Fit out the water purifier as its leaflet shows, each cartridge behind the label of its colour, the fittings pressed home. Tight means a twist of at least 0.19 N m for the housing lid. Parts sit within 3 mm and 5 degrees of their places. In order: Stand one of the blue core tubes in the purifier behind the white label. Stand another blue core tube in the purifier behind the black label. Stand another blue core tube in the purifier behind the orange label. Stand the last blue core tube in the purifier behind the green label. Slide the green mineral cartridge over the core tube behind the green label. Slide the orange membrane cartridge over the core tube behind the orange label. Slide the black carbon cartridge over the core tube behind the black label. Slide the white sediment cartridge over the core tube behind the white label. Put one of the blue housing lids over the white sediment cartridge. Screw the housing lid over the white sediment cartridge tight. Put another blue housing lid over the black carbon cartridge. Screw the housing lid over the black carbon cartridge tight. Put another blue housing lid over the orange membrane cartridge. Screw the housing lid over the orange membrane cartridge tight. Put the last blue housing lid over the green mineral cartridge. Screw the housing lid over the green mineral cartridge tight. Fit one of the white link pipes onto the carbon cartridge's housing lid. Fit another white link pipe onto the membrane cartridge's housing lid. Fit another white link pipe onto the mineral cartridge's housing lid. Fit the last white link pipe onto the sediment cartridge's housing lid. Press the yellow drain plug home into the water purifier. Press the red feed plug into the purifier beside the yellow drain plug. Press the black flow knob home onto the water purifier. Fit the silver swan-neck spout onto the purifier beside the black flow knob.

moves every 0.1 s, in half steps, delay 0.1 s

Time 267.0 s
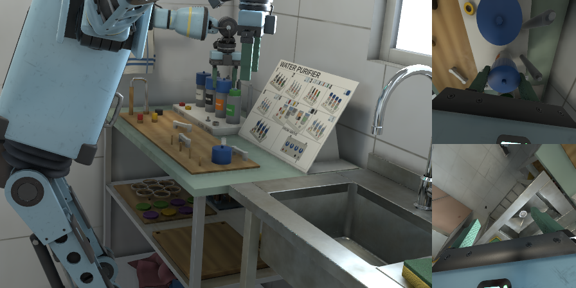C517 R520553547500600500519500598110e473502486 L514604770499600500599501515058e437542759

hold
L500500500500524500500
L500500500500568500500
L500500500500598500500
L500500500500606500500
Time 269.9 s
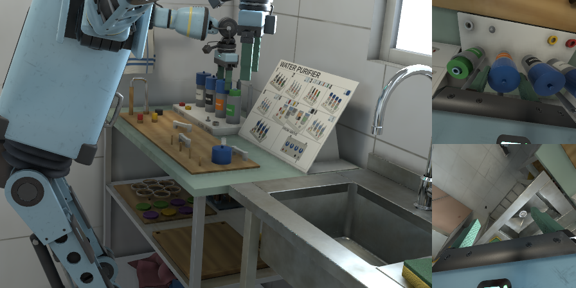C517 R520553547500600500519500598110e473502486 L513604770499600500464500593058e438541759

L500500500500500500518
hold
hold
hold
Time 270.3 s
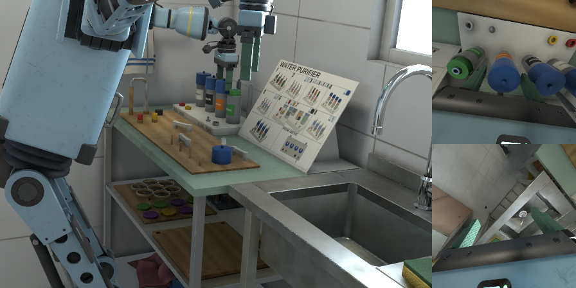C517 R520553547500600500519500598110e473502486 L514604770499600500464500593076e438541759

L500500500500476500500e500492500
L500500500500432500500
L500498500500402500500
L500502500500392500500
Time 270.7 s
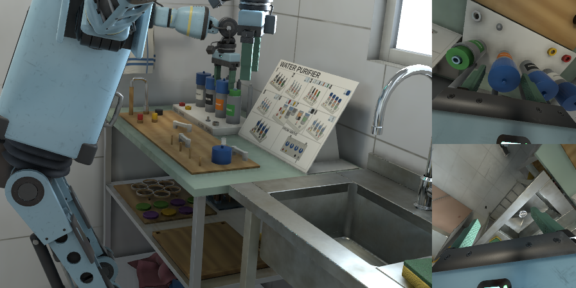C517 R520553547500600500519500598110e473502486 L513604770499600500428499570076e438540759

L500500500500392500500
L500500500500392500500
L500500500500392500500
L500500500500392500500
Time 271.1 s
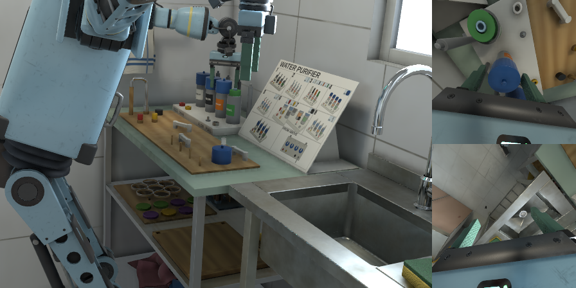C517 R520553547500600500519500598110e473502486 L514604770499600500400499495076e438541759

L500500500500392500500e498496501
L500500500500392500500
L500500500500392500500
L500498500502392499500
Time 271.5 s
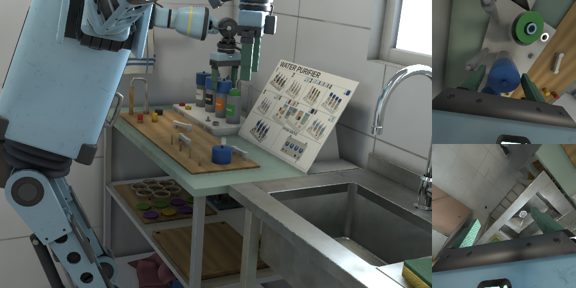C517 R520553547500600500519500598110e473502486 L514604770499600500435499424076e438541759

L500500500502392499500
L500500500500392500500
L500500500500390500500
L500500500500392500500e500496500
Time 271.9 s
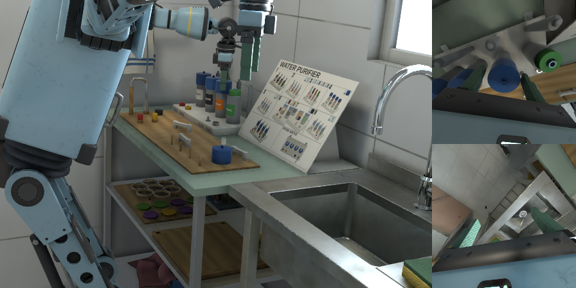C517 R520553547500600500519500598110e473502486 L514604770499600500511500401076e438542759

L500500500500392500500
L501498502500392500500
L500502500500392500500
L500500500500392500500
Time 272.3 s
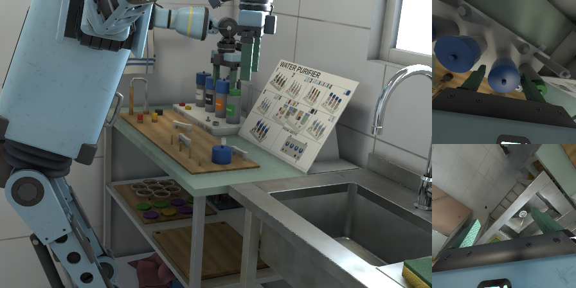C517 R520553547500600500519500598110e473502486 L514604770499600500580501440076e438542758

L500500500500392500500
L500500500500392500500
L500500500500416500471
L500500500500460500500
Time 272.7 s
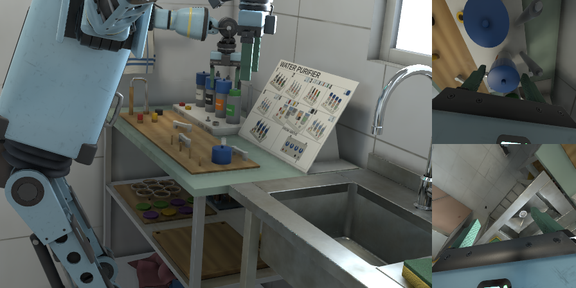C517 R520553547500600500519500598110e473502486 L514604770499600500599501510076e437543758

L500500500500490500500
hold
hold
hold
L500500500500524500500
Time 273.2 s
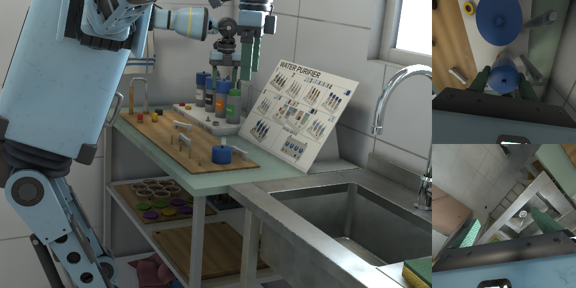C517 R520553547500600500519500598110e473502486 L513604770499600500599501515058e437543758

L500500500500568500500e501492502
L500500500500598500500
L500500500500606500500
L500500500500608500500
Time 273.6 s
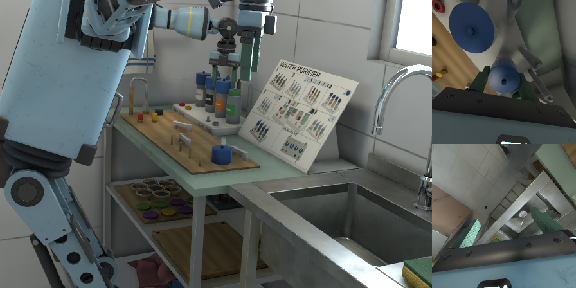C517 R520553547500600500519500598110e473502486 L514604770499600500589501453058e438542759

L500500500500610500500
L500500500500608500500
L500500500500608500500
L500500500500608500500
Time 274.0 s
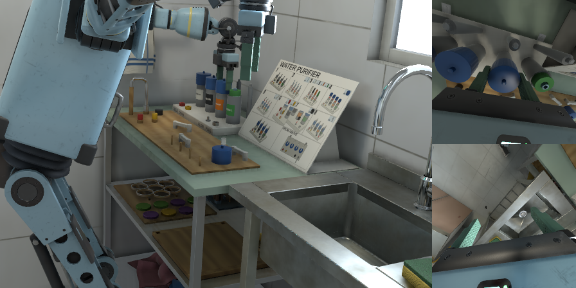C517 R520553547500600500519500598110e473502486 L514604770499600500526500404058e438542759

L500500500500608500500e500492500
L500500500500608500500
L500500500500608500500
L500500500500608500500
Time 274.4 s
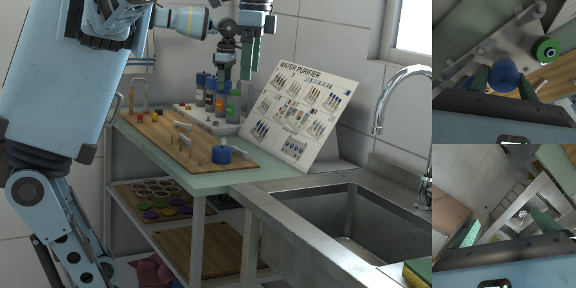C517 R520553547500600500519500598110e473502486 L514604770499600500448500415058e438541759

L500500500500610500500
L500500500500610500500
L500500500500608500500
L500500500500608500500
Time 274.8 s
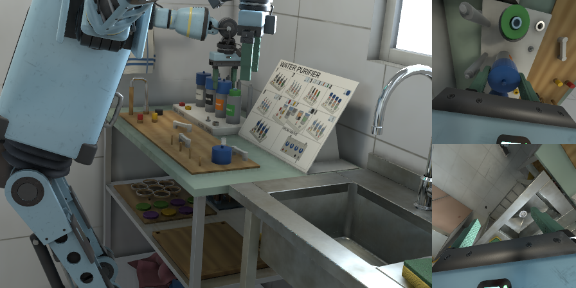C517 R520553547500600500519500598110e473502486 L514605770499600500402499480058e438541759

L500500500500608500500
L500500500500608500500e503494501
L500500500500608500500
L500500500500608500500
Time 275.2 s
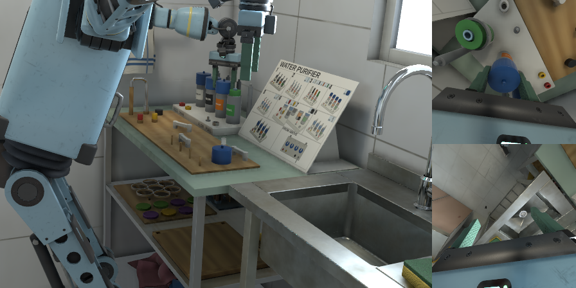C517 R520553547500600500519500598110e473502486 L513605770499600500418499557058e437541759

L500500500500608500500
L502500499500584500500
L502500499500542500500
hold
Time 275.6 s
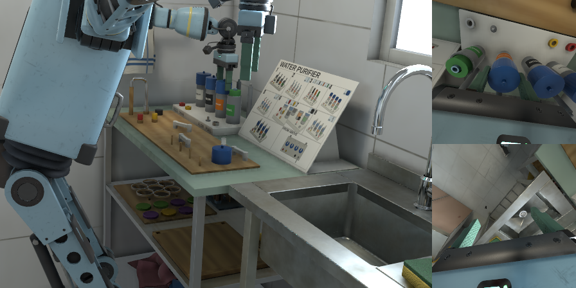C517 R520553547500600500519500598110e473502486 L513605770499600500463500593058e437541759

hold
L502500499500500500518
hold
hold
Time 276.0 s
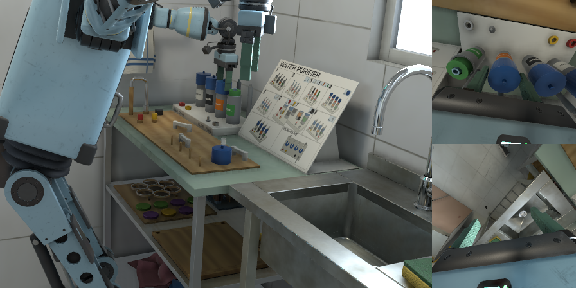C517 R520553547500600500519500598110e473502486 L514605770499600500464500593076e438541759

hold
L498500501500492500500
L498500501500454500500
L500500500500414500500
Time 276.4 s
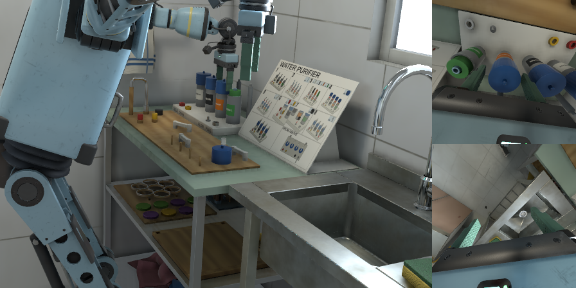C517 R520553547500600500519500598110e473502486 L514605770499600500451500587076e437541759

L500500500500396500500
L500500500500392500500e500496500
L500502500500392500500
L501500502500392500500
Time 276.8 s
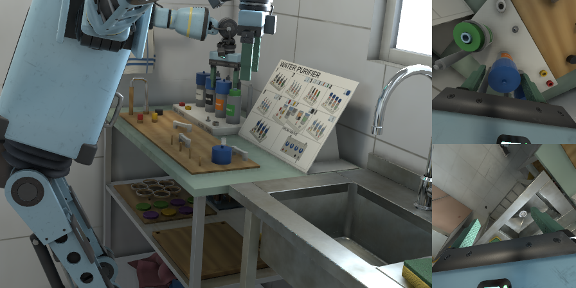C517 R520553547500600500519500598110e473502486 L514605770499600500403499525076e438541759

L500500500500392500500
L500500500500392500500
L500500500500392500500
L500500500500392500500
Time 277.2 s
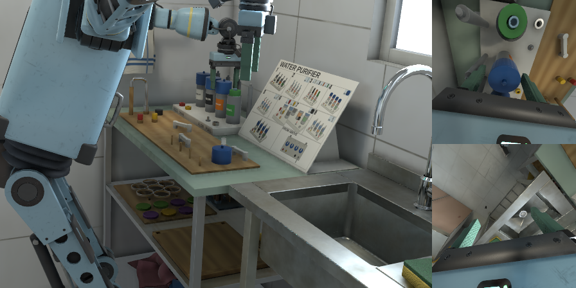C517 R520553547500600500519500598110e473502486 L514605770499600500415499447076e438542758

L500500500500392500500e498494501
L500500500500392500500
L500500500500392500500
L500500500502392499500
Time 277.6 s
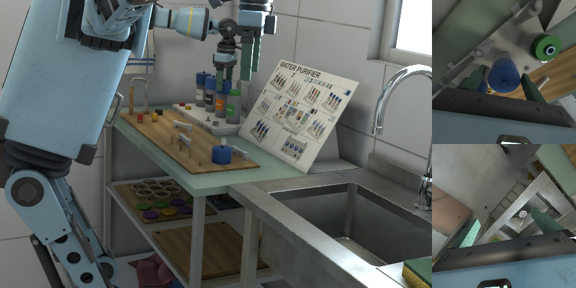C517 R520553547500600500519500598110e473502486 L514605770499600500480499402076e438541759

L500500500502390499500
L500500500500390500500
L500500500500392500500
L500500500500392500500
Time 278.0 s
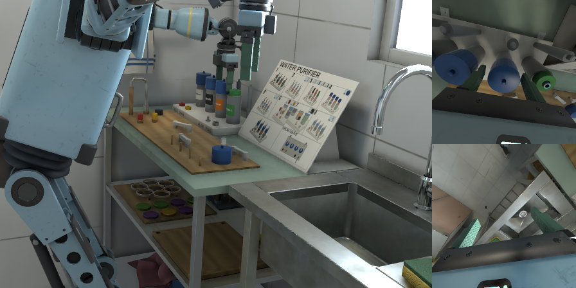C517 R520553547500600500519500598110e473502486 L514605770499600500559501419076e438542758

L500500500500392500500
L500500500500392500500e498494501
L500500500500392500500
L500500500500400500471
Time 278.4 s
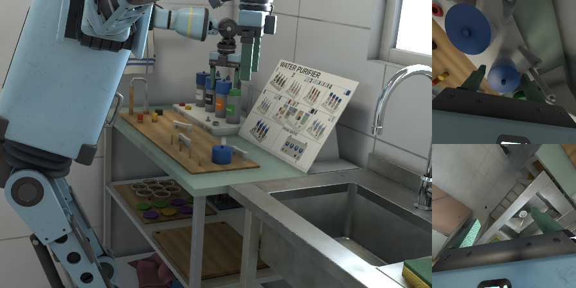C517 R520553547500600500519500598110e473502486 L514605770499600500599501487076e438542759

L500500500500438500500
L500500500500478500500
hold
L500500500500508500500
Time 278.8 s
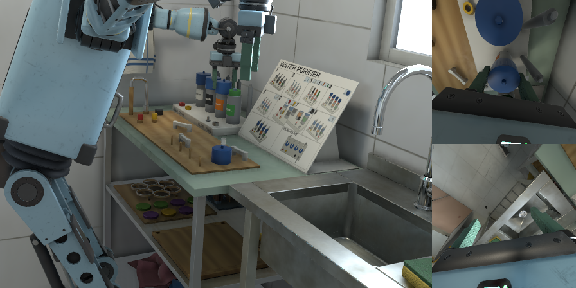C517 R520553547500600500519500598110e473502486 L513605770499600500599501515058e438542759

L500500500500546500500
L500500500500586500500
L500500500500604500500
L500500500500608500500
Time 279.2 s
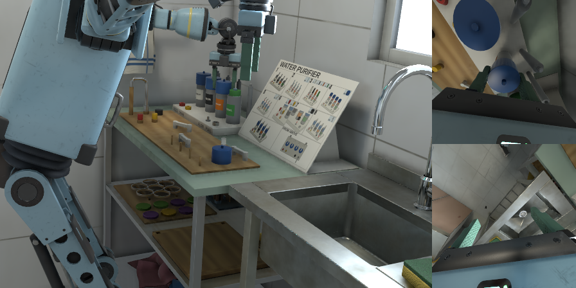C517 R520553547500600500519500598110e473502486 L514605770499600500593501463058e438542759

L500500500500608500500
L500500500500608500500
L500500500500608500500e500492500
L500500500500610500500
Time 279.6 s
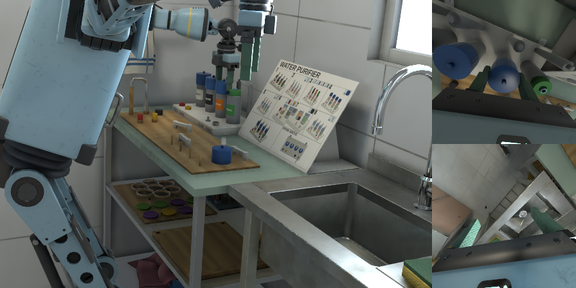C517 R520553547500600500519500598110e473502486 L514605770499600500536500407058e438542759

L500500500500610500500
L500500500500608500500
L500500500500608500500
L500500500500608500500
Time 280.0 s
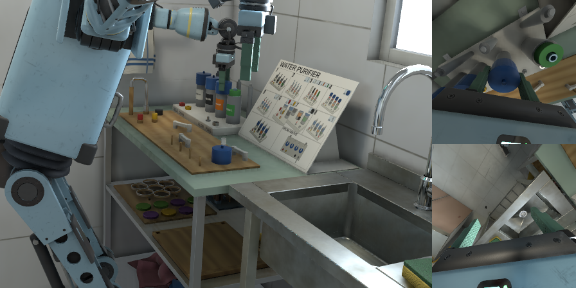C517 R520553547500600500519500598110e473502486 L514605770499600500457500410058e438542759

L500500500500608500500
L500500500500608500500
L500500500500608500500
L500500500500608500500e503494501
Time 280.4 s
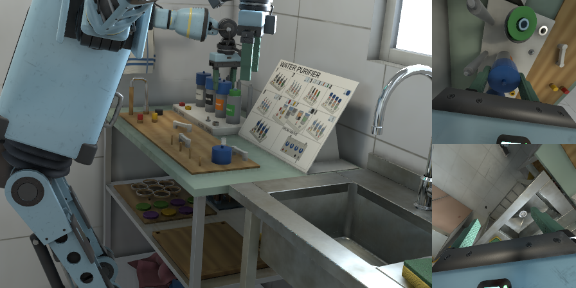C517 R520553547500600500519500598110e473502486 L513605770499600500405499469058e437542759

L500500500500610500500
L500500500500610500500
L500500500500608500500
L500500500500608500500
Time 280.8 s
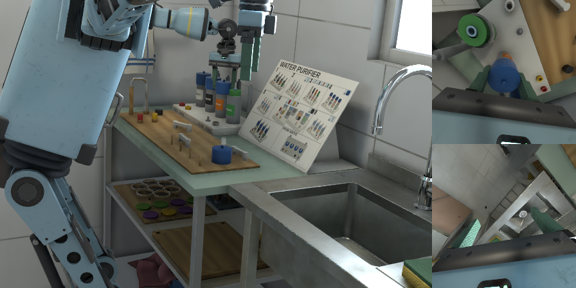C517 R520553547500600500519500598110e473502486 L513605770499600500413499549058e437541759

L500500500500608500500
L500500500500602500500
L500500500500566500500
hold
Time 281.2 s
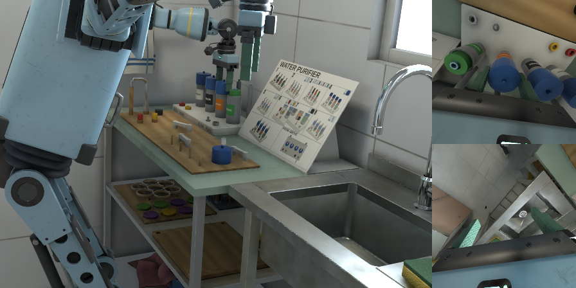C517 R520553547500600500519500598110e473502486 L514605770499600500459500591059e438541759

hold
hold
L499500498500506500518
hold
